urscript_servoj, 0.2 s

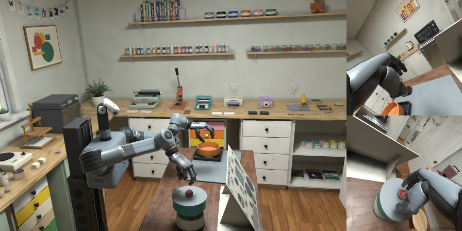R joints 131 91 -112 130 80 -83 94, 533 -256 217, 3 -2 -100, 84 -55 4, 51, tips 17 13 123, 27 80 125, 6 80 125, -13 40 67. L joints 51 48 -28 122 19 -99 59, 618 184 244, 44 10 -89, -87 -20 -45, 44, tips 16 -17 123, 26 -77 125, 6 -77 125, -15 -77 121. Torso joints 542. Base. Camera 688 -1488 943, -15 94 -31, 99 15 -5
servoj([2.2871, 1.5812, -1.9598, 2.2768, 1.3928, -1.4481, 1.6453]) # right
rq_move(120) # right
set_thumb([0.017, 0.013, 0.123]) # right
set_index([0.027, 0.080, 0.125]) # right
set_middle([0.006, 0.080, 0.125]) # right
set_ring([-0.013, 0.040, 0.067]) # right
servoj([0.8978, 0.8298, -0.4818, 2.1267, 0.3305, -1.7319, 1.0225]) # left
rq_move(139) # left
set_thumb([0.016, -0.017, 0.123]) # left
set_index([0.026, -0.077, 0.125]) # left
set_middle([0.006, -0.077, 0.125]) # left
set_ring([-0.015, -0.077, 0.121]) # left
set_torso([0.542])
set_base([0.000, 0.000, 0.0000])

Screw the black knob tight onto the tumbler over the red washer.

servoj([2.2787, 1.6254, -1.9384, 2.3345, 1.3706, -1.3713, 1.5372]) # right
set_index([0.026, 0.081, 0.125]) # right
set_middle([0.006, 0.081, 0.125]) # right
set_ring([-0.013, 0.041, 0.066]) # right
rq_move(138) # left
set_index([0.027, -0.077, 0.125]) # left
set_base([0.000, 0.000, 0.0001])
